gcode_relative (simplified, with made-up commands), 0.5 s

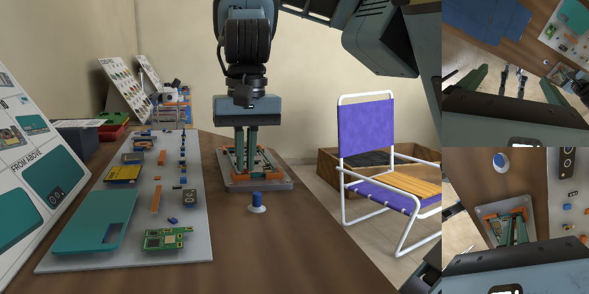R 446 -217 32, 0 0 -100, 97 -26 0, 7. L 500 73 284, 0 0 -100, 0 -100 0, 110. Base. Camera 669 261 226, -33 -90 -30, -94 35 -1

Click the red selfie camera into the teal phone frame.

T1 G91 G1 X0.0 Y0.0 Z-2.4 A0.0 B0.0 C0.0 S5.6
